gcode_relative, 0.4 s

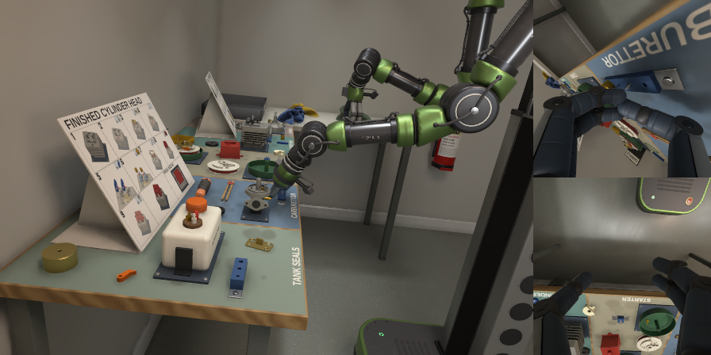R 376 -338 176, 0 0 -100, -18 98 0, 73, tips 0 -46 146, 12 45 147, -12 45 147. L 602 16 32, 9 -75 -66, 62 56 -55, 0, tips 0 4 128, 12 -4 130, -12 -4 130. Base. Camera 607 1033 426, 4 -94 -34, -99 -7 9

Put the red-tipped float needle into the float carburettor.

T1 G91 G1 X0.0 Y0.0 Z0.0 A0.0 B0.0 C0.0 S73.7
T2 G91 G1 X0.3 Y-3.2 Z-9.0
T2 M100 (middle) 0.0 1.2 0.0
